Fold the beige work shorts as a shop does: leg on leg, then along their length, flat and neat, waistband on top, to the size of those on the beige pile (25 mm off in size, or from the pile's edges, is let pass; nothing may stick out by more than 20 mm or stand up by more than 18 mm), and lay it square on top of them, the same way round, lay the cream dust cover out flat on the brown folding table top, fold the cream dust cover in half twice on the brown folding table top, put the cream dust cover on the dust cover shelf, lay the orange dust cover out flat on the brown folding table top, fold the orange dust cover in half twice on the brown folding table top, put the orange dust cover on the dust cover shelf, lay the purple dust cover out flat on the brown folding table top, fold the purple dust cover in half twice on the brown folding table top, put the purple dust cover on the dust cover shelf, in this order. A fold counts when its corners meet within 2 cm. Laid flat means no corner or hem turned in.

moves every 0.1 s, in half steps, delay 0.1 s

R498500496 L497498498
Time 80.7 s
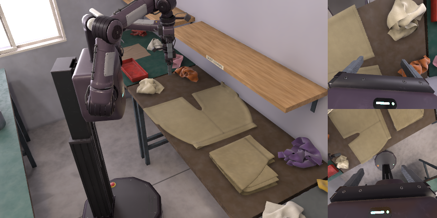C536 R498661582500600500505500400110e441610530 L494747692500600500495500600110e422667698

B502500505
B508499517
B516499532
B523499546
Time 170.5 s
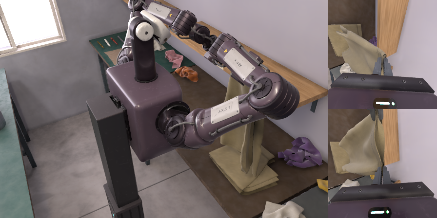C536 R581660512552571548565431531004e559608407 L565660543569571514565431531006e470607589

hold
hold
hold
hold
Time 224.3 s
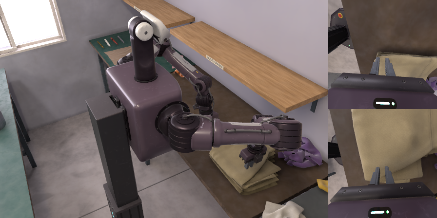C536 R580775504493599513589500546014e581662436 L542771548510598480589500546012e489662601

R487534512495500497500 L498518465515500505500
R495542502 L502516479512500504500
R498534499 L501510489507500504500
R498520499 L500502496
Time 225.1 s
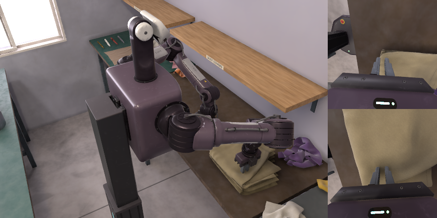C536 R578784506495599509589500545014e580668441 L543775542505599491589500545012e499664594

R491502495
R488502494
R486502493e500496504
R485502490e500498504
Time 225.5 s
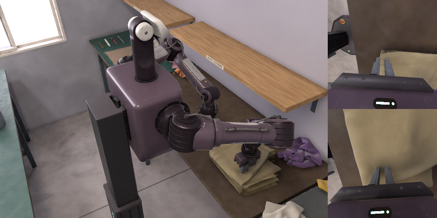C536 R577784506495599510589500545014e580668441 L543776542505599491589500545012e499664594

R485504490
R485504490
R487502491
hold
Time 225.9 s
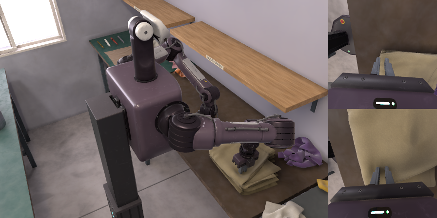C536 R575784505496599510589499545014e580667440 L543776542505599491589500545012e499664594

hold
R494502495
R494492495
R492480494
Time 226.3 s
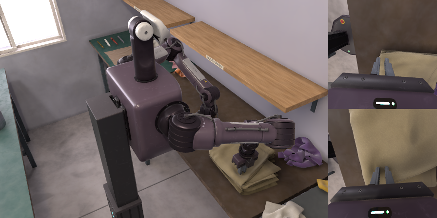C536 R575784505495599510589500545014e580667440 L543776542505599491589500545012e499664594

R488470487
R488466480
R483476467 L498500499
R477488457 L498502499
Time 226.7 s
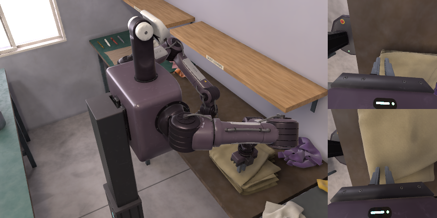C536 R572777500495599510589500545014e581664434 L543776542505599491589500545012e499664594

R476496454 L499508497
R479506458 L499516497
R485526472 L497528496
R492540485e495536493 L496538498
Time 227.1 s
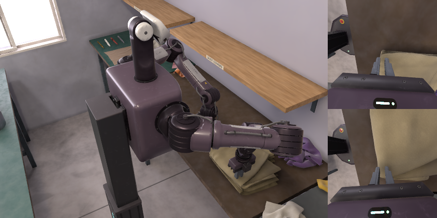C536 R567780492495599510589500545014e581664427 L543779541505599491589500545012e500666593

R496536494e496532495 L496534498
R496522498 L496520498
R498510499 L496508498
hold
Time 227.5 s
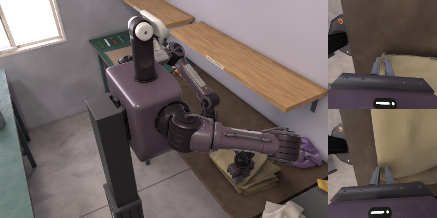C536 R567784491495599510589500546014e580669427 L542784541505599491589500545012e501669592

L500502500
hold
hold
R499504497 L498498499
R499494497 L498488499
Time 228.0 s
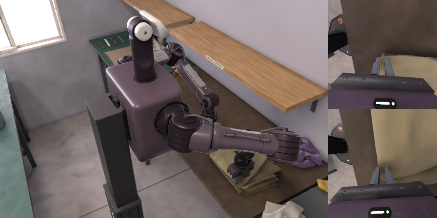C536 R567784491495599510589500546014e580669426 L542785541505599491589500545012e501669592

R499482497500500500504 L500476500500500500504
R498464499 L500460500
R501450498502500501520 L495450504498500499521
R512450495507500504500 L495452518491500495500
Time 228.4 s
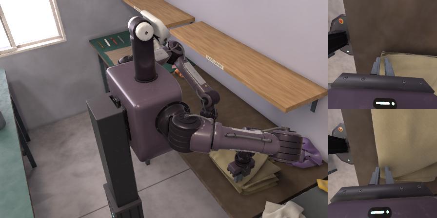C536 R567779491495599510589500546014e580665423 L543778541505599490589499545012e498665595

R522460491513500509528 L493462535483498494533
R530470490517500511500 L493470546478496491500e425478542
R536476491520500510514 L494476551477498488518
R539478490520500510500 L496482552480498487500
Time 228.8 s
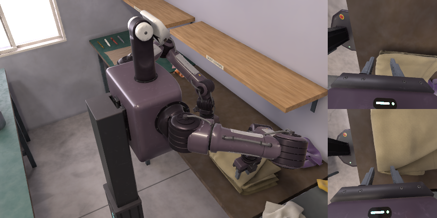C536 R573771489489597520589501545053e578662411 L542770549511597478588500547053e482661604

R541480490519500507516 L498484553481496488516
R543484490518502505500 L500486554484496487500
R543484490517502502517 L502488553487498486516
R545486491515500501500e491492482 L505492552488498487500
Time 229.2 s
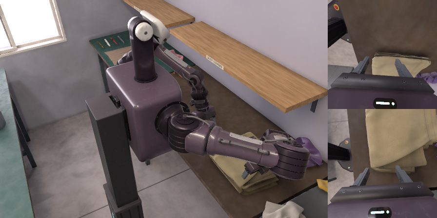C536 R583767487484593534589499545082e575661402 L542767561521591465587498549083e467660608

R547488492515500501515 L509492554490498488516
R548490493514502498500 L510494555492500489500
R545492496514502498506 L510494550494500490506
R533494497510502498500 L508496538495500493500
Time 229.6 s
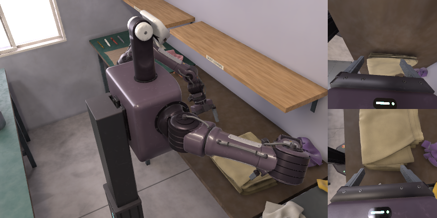C536 R593765486485588544590493544110e573661399 L544766573529586459587494550110e462660608

R520498497505502498500 L504498522498500495500
R508500497 L502498510
hold
hold
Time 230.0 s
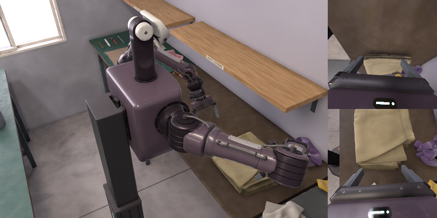C536 R598764485486587548590491543110e573661399 L545765578532585458586492550110e461661608

hold
B500502500
B500506500
B499513500
B499520500
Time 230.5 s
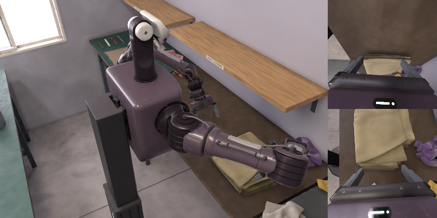C536 R597764487486587548590491543110e572661401 L545765579532585458586492550110e460661611

B499527500
B499533500
B499539500
B499544500
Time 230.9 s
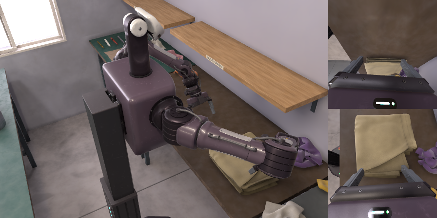C536 R591764498486587548590491543110e565661414 L538765591532585458586492550110e453661623

B498549500
B498553500
B498557500
B498559500
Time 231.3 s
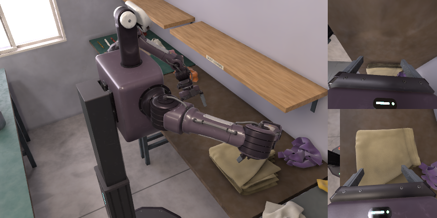C536 R580764518486587548590491543110e553661434 L527765610532585458586492550110e441661644

B498562500
B498563500
B498564500
B498564500
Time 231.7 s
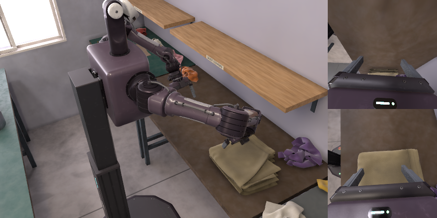C536 R566764542486587548590491543110e540661459 L514765635532585458586492550110e428661668

B498564500
R498498499 B498563500
B498561500
B498557500
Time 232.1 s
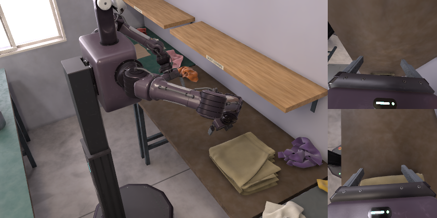C536 R553764567486587548590491543110e527661483 L500765660532585458586492550110e415661693

B498553500
B498550500
B498545500
B498540500
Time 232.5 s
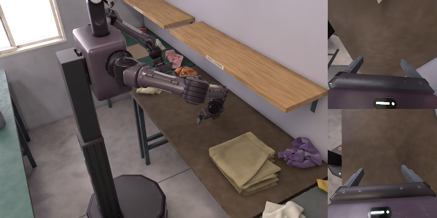C536 R541764588486587548590491543110e516661503 L489765681532585458586492550110e404661713

B499534500
B499528500
B499521500
B500515500
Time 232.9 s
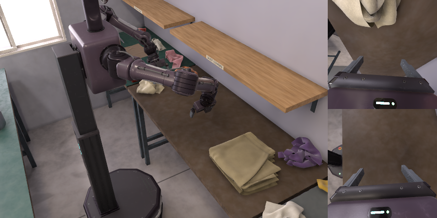C536 R534764601486587548590491543110e509661514 L482765693532585458586492550110e397661724

B500508500
hold
hold
R497496496 L497498496504506502496
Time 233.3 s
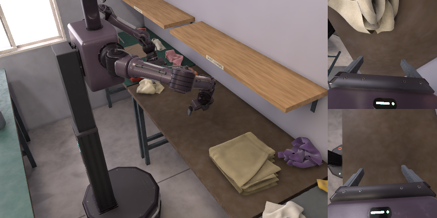C536 R533764603486587548590491543110e508661516 L481765696532585458586492550110e396661726

R496494498501500503494 L496500500505514503490
R495492497502498505500 L496504503508522506500
R494490495502498505489 L496506503510528507482
R495488493503500504500 L496506503512532506500
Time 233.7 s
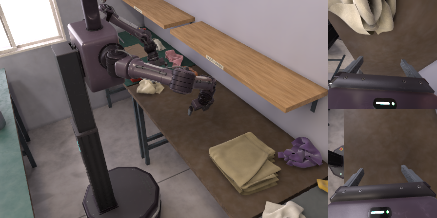C536 R532763602483586548590493543110e508661516 L480766696523588458592493538103e403659725

R495488493503500504485 L494506499512532506489
R493488492502498505500 L494506499512532506500
R492488494502498505481 L493508501511532505493e545500487
R494488495502498505500 L495508502511530505500e542506488
